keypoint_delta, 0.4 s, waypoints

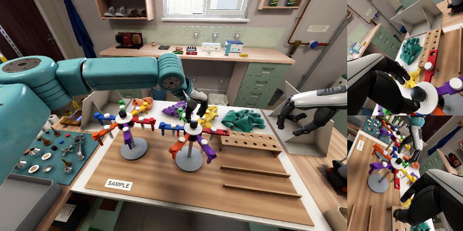R 322 259 245, 0 100 0, -76 0 65, 9, tips 15 29 124, 15 64 125, 6 43 74. L 80 321 366, 0 100 0, -77 0 -64, 44, tips 15 -18 125, 23 -76 125, 7 -77 125. Base. Head 8 41. Camera 630, 0 65 76, 100 0 0

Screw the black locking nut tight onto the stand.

R500500500497500503504500497t500500500i500501500m500500500 L500500501546499483457499516t500495500i500503500m500504500 B500500500
